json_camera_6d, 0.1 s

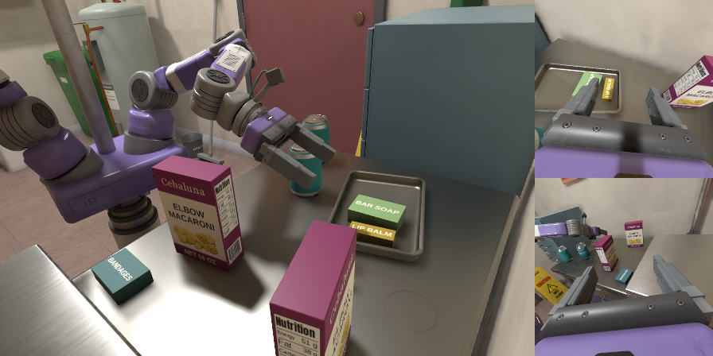R -520 -46 452, 98 18 -12, -19 50 -84, 94. L 81 -20 537, 80 57 -18, -50 46 -74, 81. Camera 413, -9 -86 -50
{"right": {"position": [-0.520, -0.046, 0.452], "rotation": [0.089, -0.846, -0.525, -0.191, 0.503, -0.843], "gripper": 0.094}, "left": {"position": [0.081, -0.020, 0.537], "rotation": [0.337, -0.680, -0.651, -0.496, 0.459, -0.737], "gripper": 0.081}}

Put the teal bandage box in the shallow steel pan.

{"right": {"position": [-0.520, -0.046, 0.451], "rotation": [0.089, -0.846, -0.525, -0.191, 0.503, -0.843], "gripper": 0.094}, "left": {"position": [0.036, -0.046, 0.518], "rotation": [0.358, -0.652, -0.668, -0.518, 0.456, -0.723], "gripper": 0.081}}
